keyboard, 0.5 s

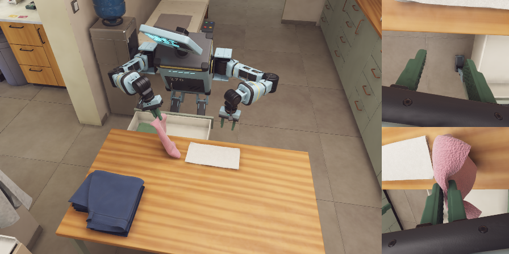R -172 997 1105, 36 92 -18, -92 38 12, 8. L 207 1119 1165, -5 100 -3, -94 -4 34, 52. Base. Camera 2033, 0 69 72, 100 0 0

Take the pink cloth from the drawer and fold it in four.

R> a58 f26 w7 i3 q1 j1 x4
